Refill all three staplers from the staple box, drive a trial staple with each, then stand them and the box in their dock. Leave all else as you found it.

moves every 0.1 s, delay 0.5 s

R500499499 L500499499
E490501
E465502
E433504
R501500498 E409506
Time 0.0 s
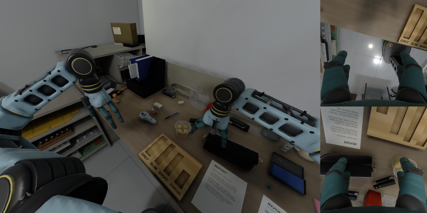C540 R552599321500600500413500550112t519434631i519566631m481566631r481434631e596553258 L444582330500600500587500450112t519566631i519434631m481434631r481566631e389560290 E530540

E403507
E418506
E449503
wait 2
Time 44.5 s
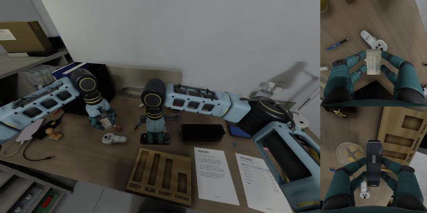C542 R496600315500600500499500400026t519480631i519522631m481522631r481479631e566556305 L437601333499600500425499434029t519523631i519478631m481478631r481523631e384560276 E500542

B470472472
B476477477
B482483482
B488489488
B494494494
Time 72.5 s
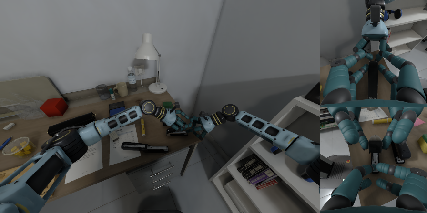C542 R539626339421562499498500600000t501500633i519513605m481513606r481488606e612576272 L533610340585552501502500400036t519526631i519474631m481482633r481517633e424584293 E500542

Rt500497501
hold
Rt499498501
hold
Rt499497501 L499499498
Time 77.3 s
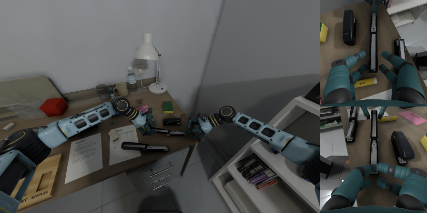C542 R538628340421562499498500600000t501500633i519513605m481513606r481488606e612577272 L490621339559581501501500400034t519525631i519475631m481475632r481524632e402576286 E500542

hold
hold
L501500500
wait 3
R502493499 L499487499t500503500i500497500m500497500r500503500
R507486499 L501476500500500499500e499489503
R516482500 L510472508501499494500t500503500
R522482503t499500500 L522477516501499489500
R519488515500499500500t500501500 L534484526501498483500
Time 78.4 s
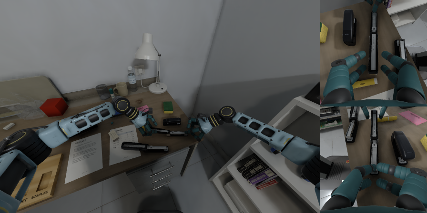C542 R538628340421562499498500600000t501500632i519513605m481513606r481488606e612577272 L490621340559581501501500400033t519525631i519475631m481475631r481525631e402576286 E500542

R509495530500498500500e482500523 L542491532501498479500
R496502542500497500500e466504538 L544495535501497477500
R488506546500497500500e456505543 L543497533501497478500
R486506540 L536497527501497482500
R488505529 L527498519501498486500
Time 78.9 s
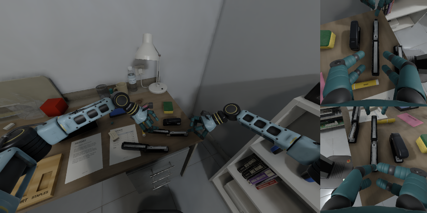C542 R544623341422562499498500600000t501499633i519513605m481513606r481488606e614575271 L495613343565576502502501400040t519528631i519472631m481472631r481528631e406575289 E500542

R493502516501500499500 L516499510
L507499504501499496500
hold
hold
hold
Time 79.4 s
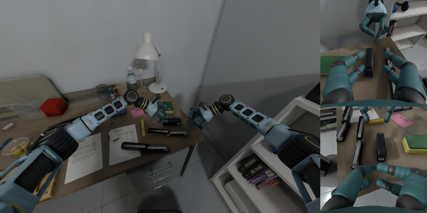C542 R542624357421561495494501600000t501500633i519513605m481513606r481488606e598576286 L513610357585553504505500400040t519528631i519472631m481472631r481528631e422582293 E500542

hold
R499499499
hold
hold
hold
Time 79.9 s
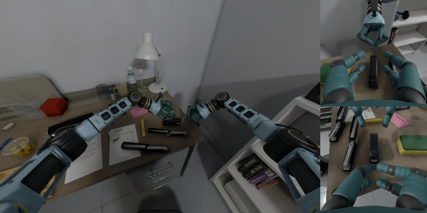C542 R541625360422562496494500600000t501500633i519513605m481513606r481488606e596576288 L516610359587549505506500400040t519528631i519472631m481472631r481528631e424583293 E500542

R494506499500499500500 L509504499
R488512498 L519509500
R485514498 L528515500500499500500
R486512498 L529517501
R489509498 L523518500
R491507498 L515518499
R493505498 L508518499
R496504498 L504517500
Rt500499500 L502511499
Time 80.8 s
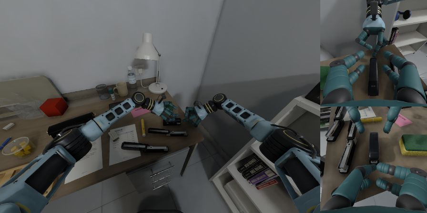C542 R537629360421562495493500600000t501500633i519513605m481513606r481488606e593578289 L524614360587549505506500400040t519528631i519472631m481472631r481528631e431585294 E500542

R498503499
R498503499500500500500
L499500500
hold
hold
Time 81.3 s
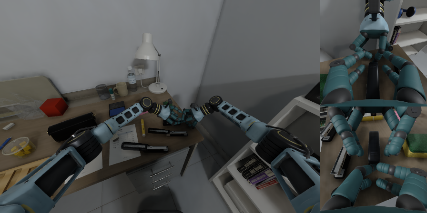C542 R534631360421562495494500600000t501501632i519513605m481513606r481488606e591579289 L529622360587549506507500400040t519528631i519472631m481472631r481528631e437587294 E500542

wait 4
Rt500498500
hold
hold
Rt499499500 Lm500505501r500495501
Rt499500500
Lm500505501r500495501
Lm500506500r500494500
Lm500507500r500493500
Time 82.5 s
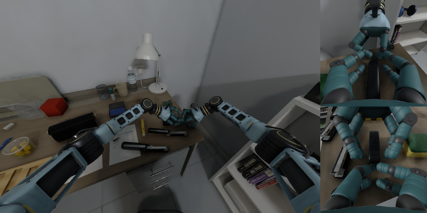C542 R535631360421561495494500600000t502501632i519513605m481513606r481488606e591580289 L529622360587549506507500400040t519528631i519472631m481472631r481528631e437587294 E500542

Rt499499501 Lm500507500r500493500
Lm500507499r500493499
Rt499498501 Lm500508499r500492499
Lm500508498
Lr500492498
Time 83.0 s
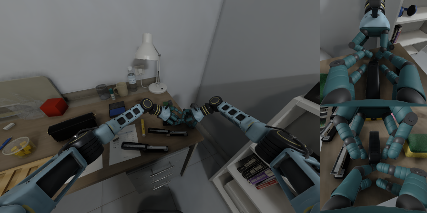C542 R535631360421561495494500600000t501501632i519513605m481513606r481488606e591580290 L529622360587549506507500400040t519528631i519472631m481480632r481520632e437587294 E500542

Lm500508498
Rt500497501
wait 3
L499497499
L499495499
L498492499
Rt499497500 L497489499e495493503
L496486499
L495484499
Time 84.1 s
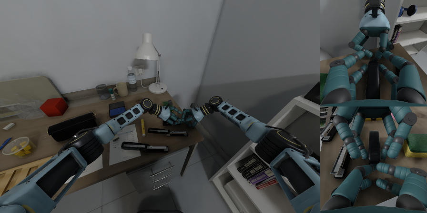C542 R535631360421561495494500600000t501501632i519513605m481513606r481488606e591580290 L529622360587549506507500400040t519528631i519472631m481481633r481519633e437587294 E500542

L494484499500500501500
R498501499t499498500 L493484499500500503500
R500494499 L493487499
R501486499t499499500 L494489499500500503500
R498481499t499499501 L495492499
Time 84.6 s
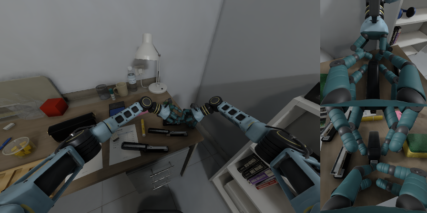C542 R535631360421561495494500600000t501500632i519513605m481513606r481488606e591580289 L528618360587549506507500400040t519528631i519472631m481481633r481519633e434585295 E500542

R493483498t499501500
R488490497 L498497499
R486498497
R489505498t500501500
R494510498
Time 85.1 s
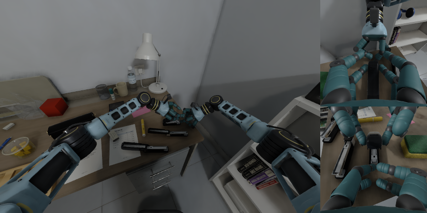C542 R535628360421562495494500600000t501499632i519513605m481513606r481488606e593578289 L526612360585552506507500400040t519528631i519472631m481481633r481519633e431582296 E500542

R497508499
hold
R499502499
hold
Rt500498500
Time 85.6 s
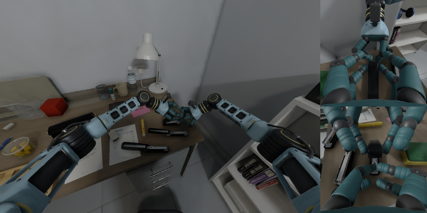C542 R530627360421561495494500600000t501501632i519513605m481513606r481488606e592579289 L525612360585552506507500400040t519528631i519472631m481481633r481519633e431582296 E500542

hold
hold
Rt499498500
L500499498
Rt499499500
hold
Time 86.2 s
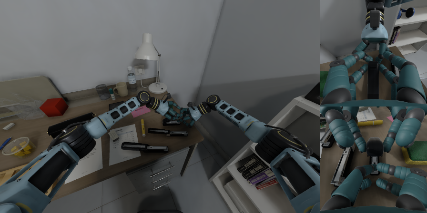C542 R530629360421561495494500600000t502501632i519513605m481513606r481488606e591579289 L525612360585552506507500400040t519528631i519472631m481481633r481519633e431582296 E500542

Rt499500500
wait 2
Rt499499501 L497496498500500501500
L495491498500500503500
Rt499498501 L490486498500501504500
L485483498499501505500
Rt499497500 L478481498499500506500
Rt499498500 L473481497499500507500
Rt499497500 L469485497500500508500
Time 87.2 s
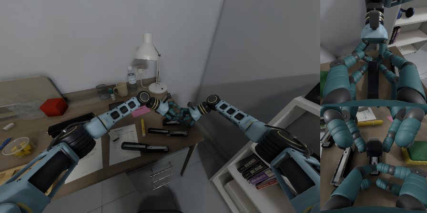C542 R530629360421561495494500600000t501501632i519513605m481513606r481488606e591579289 L525611360585553506507500400040t519528631i519472631m481481633r481519633e430581296 E500542

L466489497499500509500
L464495497499500509500
L464501497499500508500e481490496
L465508497499500508500
L466513497499501508500
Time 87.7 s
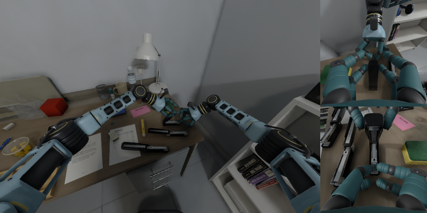C542 R530628360421561495494500600000t501501632i519513605m481513606r481488606e591579289 L515604359579561506507500400040t519528631i519472631m481481633r481519633e423576297 E500542

L469518497500501508500
L473523497500500508500
Rt499497501 L478526498500500508500
L483527498499500508500
L488526498499500507500
